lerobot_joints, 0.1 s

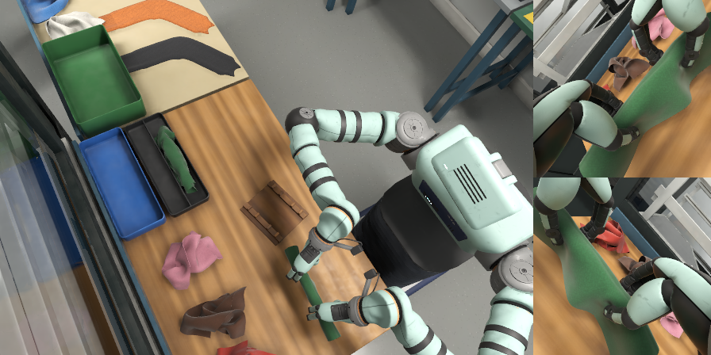R joints 109 57 -64 112 90 -93 100, 602 -47 890, 7 10 -99, 98 20 9, 19, tips 15 25 104, 17 58 106, 4 55 104. L joints 104 59 -58 110 91 -88 84, 609 57 890, 6 -11 -99, -94 34 -9, 16, tips 15 -27 103, 17 -58 105, 3 -54 104. Torso joints 72. Base. Camera 854 40 1938, -27 -31 -91, -86 49 8
{"right_j1.pos": 109.2, "right_j2.pos": 57.2, "right_j3.pos": -63.9, "right_j4.pos": 111.9, "right_j5.pos": 90.4, "right_j6.pos": -93.4, "right_j7.pos": 99.7, "right_grip.pos": 23, "right_thumb_x.pos": 15.0, "right_thumb_y.pos": 25.0, "right_thumb_z.pos": 103.7, "right_index_x.pos": 17.3, "right_index_y.pos": 57.7, "right_index_z.pos": 105.5, "right_middle_x.pos": 3.8, "right_middle_y.pos": 54.6, "right_middle_z.pos": 104.1, "left_j1.pos": 104.3, "left_j2.pos": 58.7, "left_j3.pos": -58.3, "left_j4.pos": 110.0, "left_j5.pos": 91.2, "left_j6.pos": -88.2, "left_j7.pos": 84.2, "left_grip.pos": 20, "left_thumb_x.pos": 14.9, "left_thumb_y.pos": -27.2, "left_thumb_z.pos": 103.3, "left_index_x.pos": 16.8, "left_index_y.pos": -57.9, "left_index_z.pos": 104.7, "left_middle_x.pos": 3.2, "left_middle_y.pos": -53.8, "left_middle_z.pos": 104.1, "t1.pos": 72.4, "forward.pos": 0.0, "left.pos": 0.0, "turn_left.pos": 0.0}

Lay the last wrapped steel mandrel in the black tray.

{"right_j1.pos": 110.8, "right_j2.pos": 57.4, "right_j3.pos": -63.4, "right_j4.pos": 111.4, "right_j5.pos": 92.5, "right_j6.pos": -94.3, "right_j7.pos": 98.9, "right_grip.pos": 4, "right_thumb_x.pos": 14.9, "right_thumb_y.pos": 44.1, "right_thumb_z.pos": 96.9, "right_index_x.pos": 17.0, "right_index_y.pos": 42.0, "right_index_z.pos": 100.6, "right_middle_x.pos": 4.0, "right_middle_y.pos": 50.0, "right_middle_z.pos": 102.3, "left_j1.pos": 105.8, "left_j2.pos": 59.0, "left_j3.pos": -58.1, "left_j4.pos": 109.7, "left_j5.pos": 93.0, "left_j6.pos": -89.2, "left_j7.pos": 84.4, "left_grip.pos": 2, "left_thumb_x.pos": 15.1, "left_thumb_y.pos": -44.4, "left_thumb_z.pos": 97.0, "left_index_x.pos": 17.2, "left_index_y.pos": -45.5, "left_index_z.pos": 101.5, "left_middle_x.pos": 3.6, "left_middle_y.pos": -49.7, "left_middle_z.pos": 102.7, "t1.pos": 72.5, "forward.pos": 0.0, "left.pos": 0.2, "turn_left.pos": 0.0}
